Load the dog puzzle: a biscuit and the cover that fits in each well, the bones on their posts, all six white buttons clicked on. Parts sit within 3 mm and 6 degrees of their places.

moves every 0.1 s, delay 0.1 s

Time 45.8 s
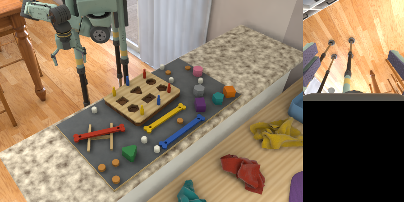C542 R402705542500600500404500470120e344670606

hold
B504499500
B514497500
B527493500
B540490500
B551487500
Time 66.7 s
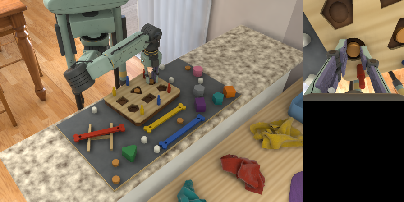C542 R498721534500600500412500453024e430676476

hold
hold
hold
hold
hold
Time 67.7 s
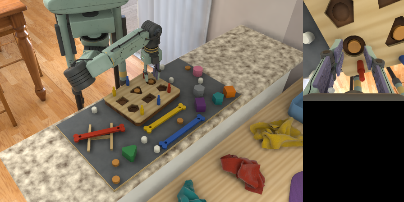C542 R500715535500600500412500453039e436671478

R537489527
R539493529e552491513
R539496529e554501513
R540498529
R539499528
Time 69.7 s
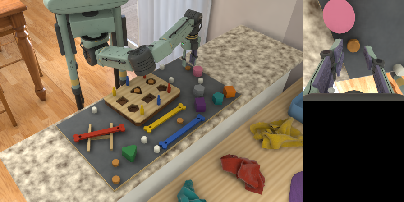C542 R545724570500600500412500453039e489674500

hold
R500502500
hold
hold
R500500500500500500482
hold
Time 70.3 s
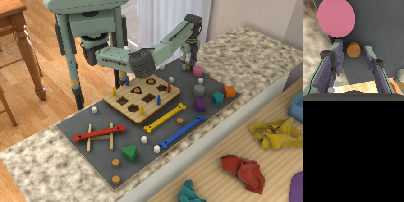C542 R546727570500600500412500453039e490676500

hold
hold
hold
hold
R500497500
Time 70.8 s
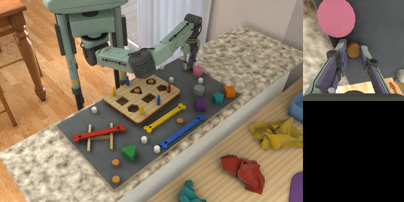C542 R546727570500600500412500453024e490676500

R500484500e498490503
R498470497e494483503
R487469483
R475475467
R468484458
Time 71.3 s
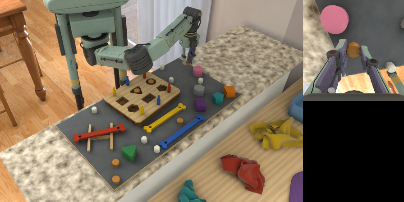C542 R540715563501600500412501453024e482670496

R466489455
R466493455
R465495453e451507475
R464498453e449510477
R464500453e444504482
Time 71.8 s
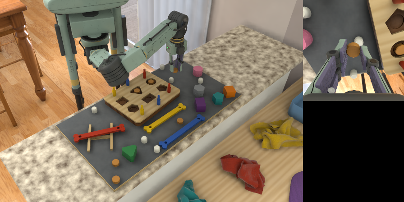C542 R525711541501600500412501453024e463673483

R466505455e442499488
R469511458500500501500e447505491
R481514475
R493514491
R500508500
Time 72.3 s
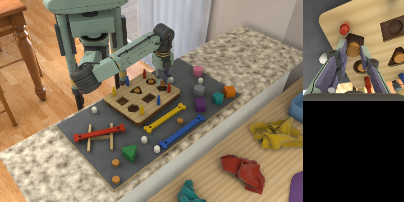C542 R511715522500600500412500453024e436677476

hold
R500500500
hold
R500501500
R500505500
R500509500
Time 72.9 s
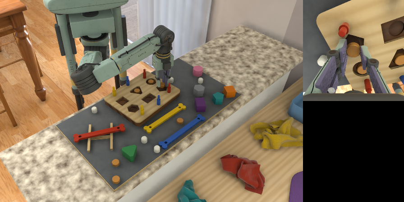C542 R511717522500600500412500453024e436678476

R500511500
R500509500
R500506500
R500504500
hold
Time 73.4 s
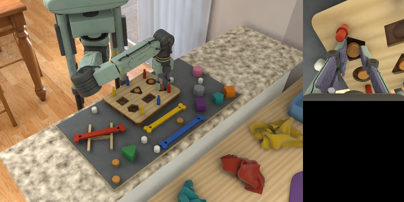C542 R511721522500600500412500453024e436680475

hold
R500502500500500501515
hold
hold
hold
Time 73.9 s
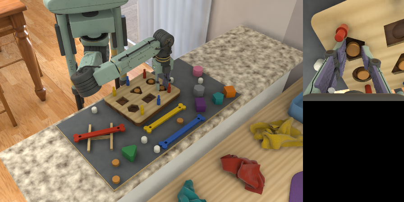C542 R510721522500600500412500453037e436680475

hold
hold
R500496500
R500486500
R501471498500499500500
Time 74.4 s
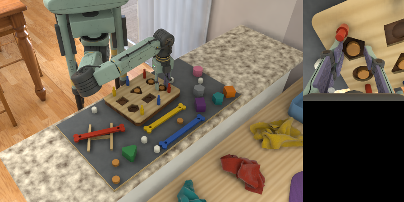C542 R511719522500600500412500453039e436679475

R503457493500497500500
R507454483500496500500e502479507
R511460471500496500500e496472510
R515472460500496500500e497479508
R518486453500496500500e503495502
